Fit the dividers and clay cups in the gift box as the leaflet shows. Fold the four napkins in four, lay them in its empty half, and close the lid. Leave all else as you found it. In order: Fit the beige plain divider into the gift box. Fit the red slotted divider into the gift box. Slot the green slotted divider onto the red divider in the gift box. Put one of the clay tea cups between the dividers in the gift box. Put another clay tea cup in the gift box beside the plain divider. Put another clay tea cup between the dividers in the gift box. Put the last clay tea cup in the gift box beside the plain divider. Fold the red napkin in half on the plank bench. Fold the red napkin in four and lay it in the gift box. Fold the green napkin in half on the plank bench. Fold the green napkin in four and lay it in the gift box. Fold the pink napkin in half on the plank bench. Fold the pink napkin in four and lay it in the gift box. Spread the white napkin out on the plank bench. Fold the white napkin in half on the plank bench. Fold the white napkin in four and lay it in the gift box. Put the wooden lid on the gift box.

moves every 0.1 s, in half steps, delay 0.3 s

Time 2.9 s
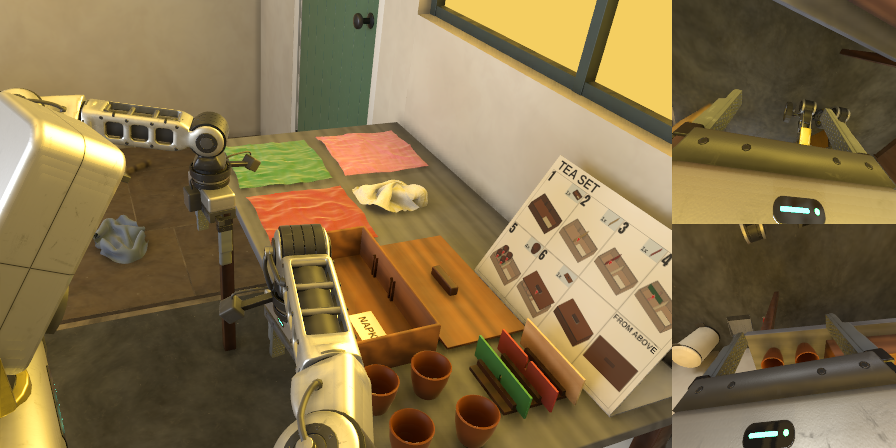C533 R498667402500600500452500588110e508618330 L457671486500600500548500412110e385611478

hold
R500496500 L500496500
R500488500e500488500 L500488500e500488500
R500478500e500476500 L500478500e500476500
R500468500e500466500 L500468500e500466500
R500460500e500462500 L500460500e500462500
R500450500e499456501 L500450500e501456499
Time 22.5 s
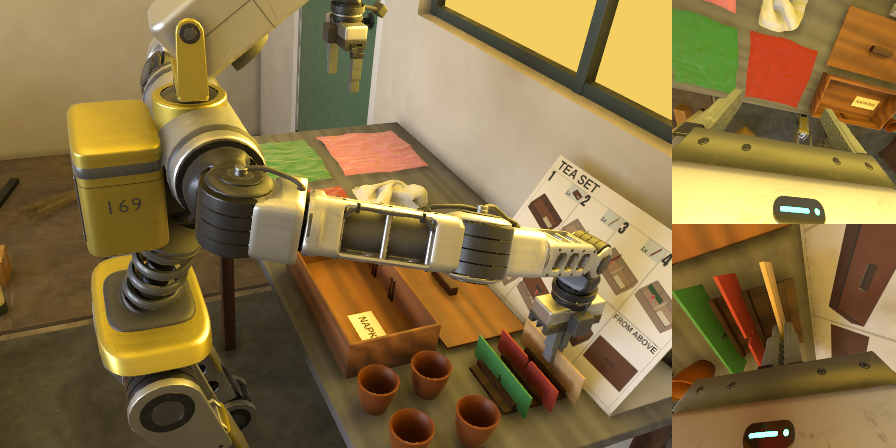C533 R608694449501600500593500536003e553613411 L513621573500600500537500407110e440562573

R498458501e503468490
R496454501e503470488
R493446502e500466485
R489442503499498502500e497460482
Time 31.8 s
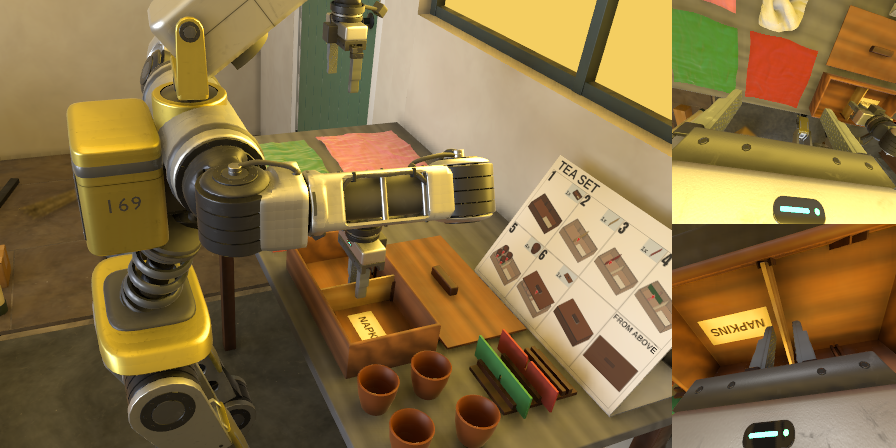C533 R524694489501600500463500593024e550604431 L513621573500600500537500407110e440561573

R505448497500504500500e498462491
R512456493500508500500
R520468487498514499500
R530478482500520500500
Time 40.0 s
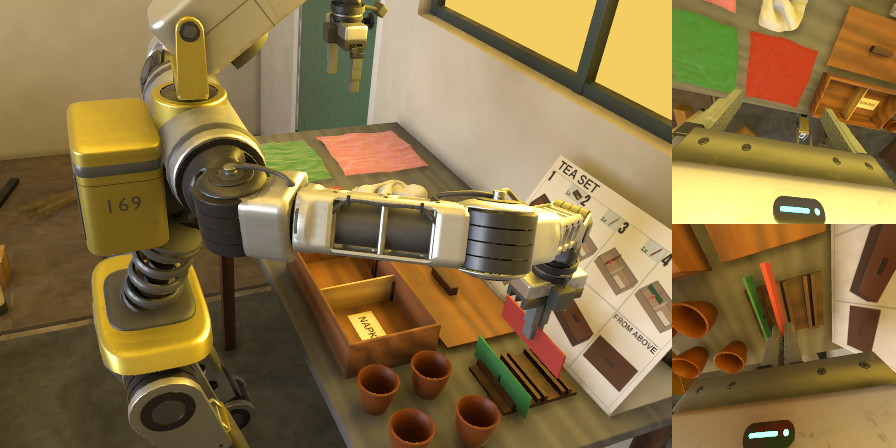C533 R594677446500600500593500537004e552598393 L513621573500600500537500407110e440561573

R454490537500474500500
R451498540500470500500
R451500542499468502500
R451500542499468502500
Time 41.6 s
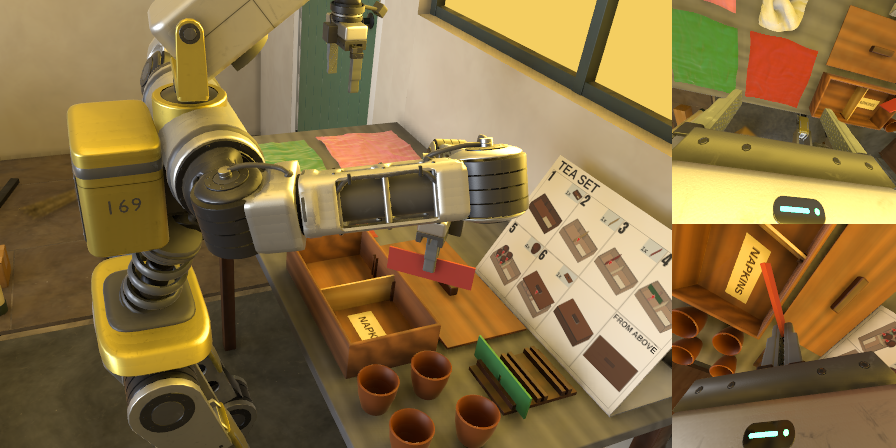C533 R553671478501600500533500594004e552590410 L513621573500600500537500407110e440562573

R449500540500470500500
R451500540502468501500
R451500542502468501500
R449500540500470500500
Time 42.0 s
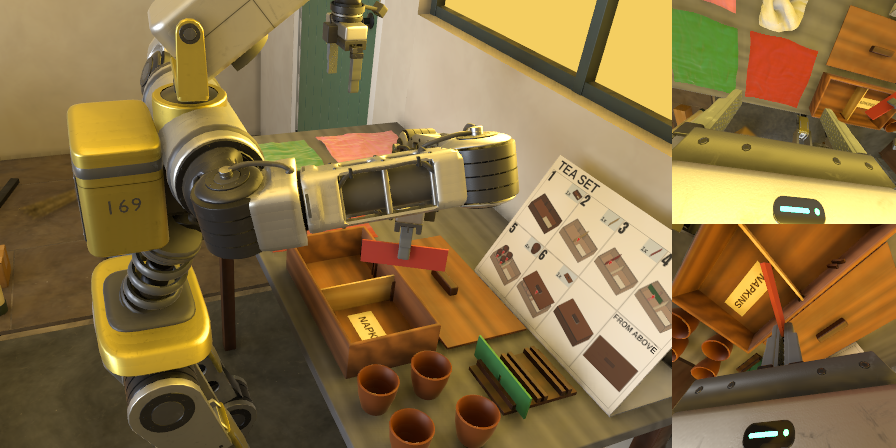C533 R541671488501600500508500600004e551591422 L513621573500600500537500407110e440562573

R449500540500470500500
R451500540500470500500e484502549
R454504537500472500500e482502549
R457508534500476500500e480502546
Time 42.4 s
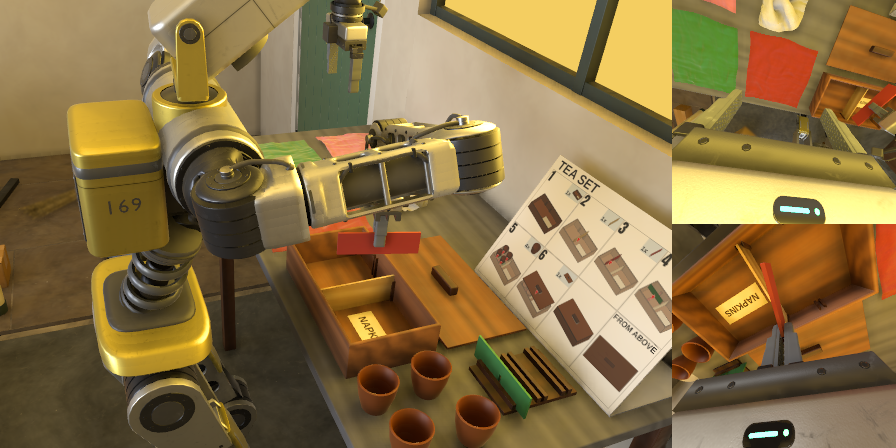C533 R531671496501600500487500599004e549591429 L513621573500600500537500407110e440562573

R465516529500482500500e486514535
R473520523500488500500e487516530
R481524515
R487524511500498500500
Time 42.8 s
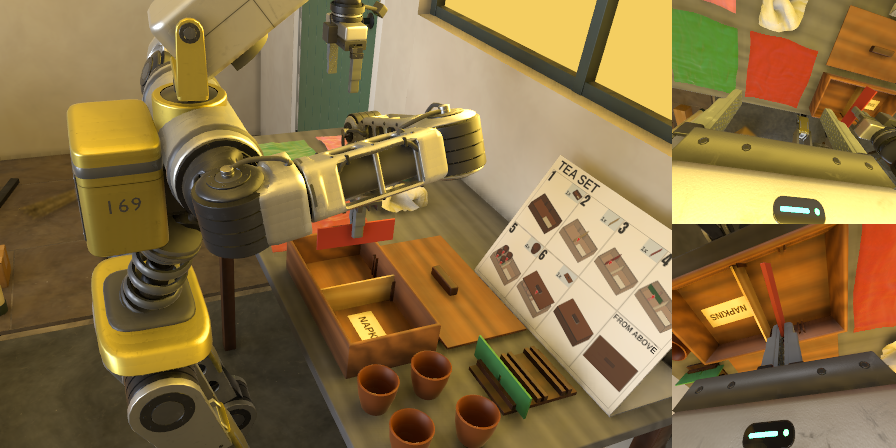C533 R521672504501600500467500595004e545592439 L512621573500600500537500407110e440561573

R492518506
R495512503
R498506501
hold
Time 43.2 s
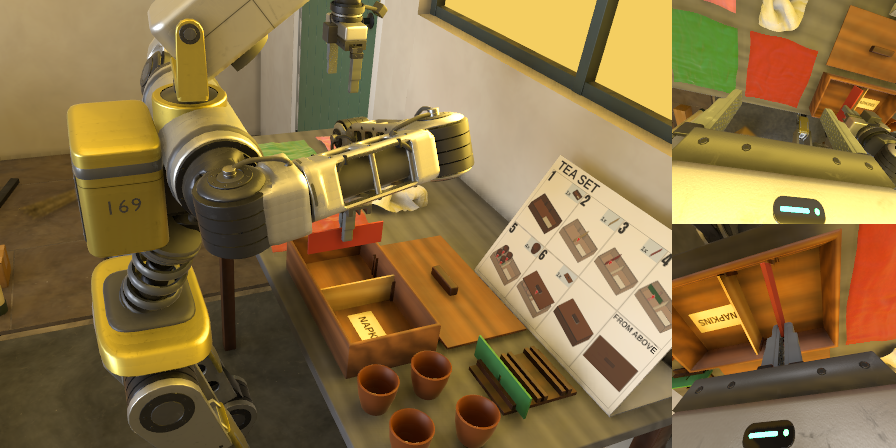C533 R517677507501600500463500593004e543596445 L512621573500600500537500407110e440562573

hold
R500502500
R500504500
R500508500499500502500
R501510498
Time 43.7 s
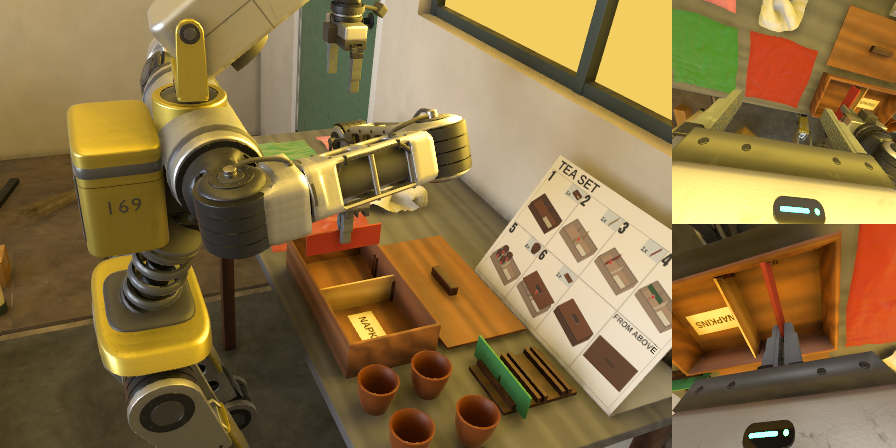C533 R517678508501600500464500593004e543597446 L513621573500600500537500407110e440562573

R499514498
R498518499
R500520500
R500520500
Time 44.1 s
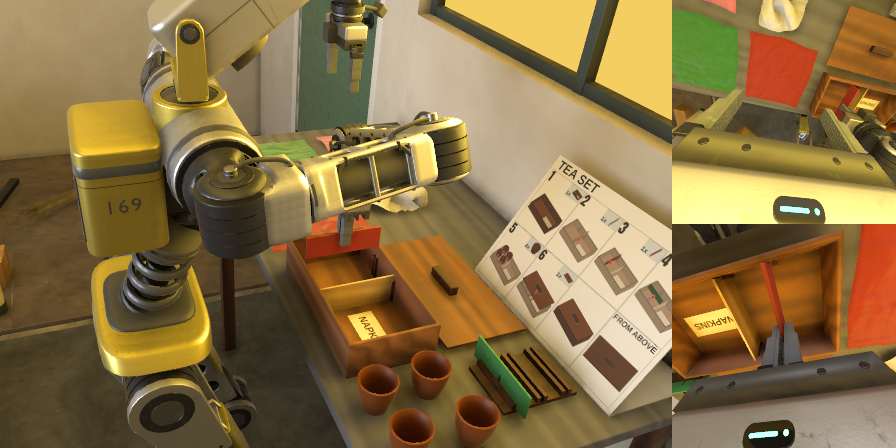C533 R517680507500600500464500593004e543598446 L513621573500600500537500407110e440562573

R500518500
R500518500
R500520500
R500520500
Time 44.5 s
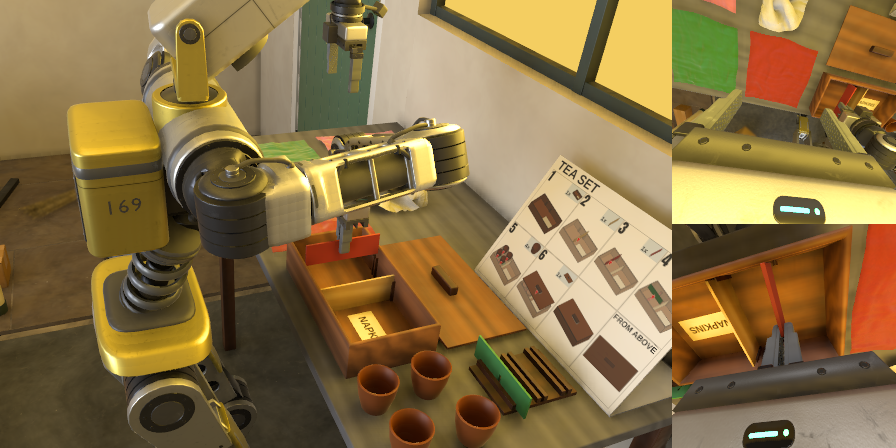C533 R517684507500600500464500593004e543600446 L513621573500600500537500407110e440562573

R500518500
R500518500
R500516500
R500516500
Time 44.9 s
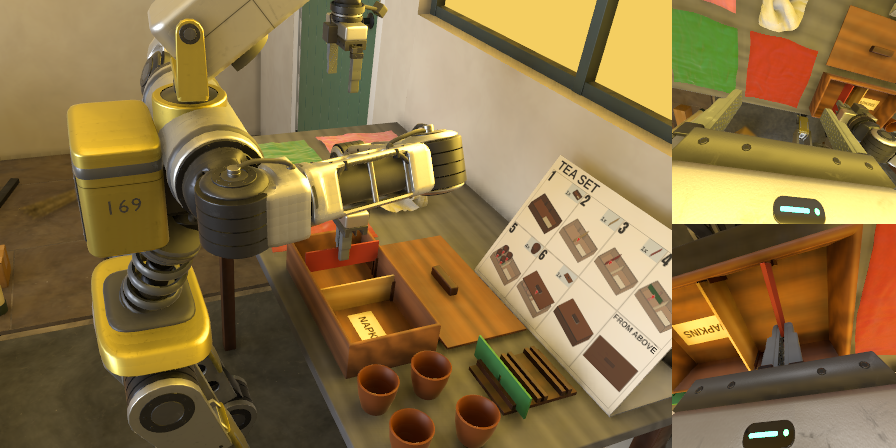C533 R517689507500600500464500593004e542603447 L513621573500600500537500407110e440562573

R500516500
R500516500
R500514500
R500514500
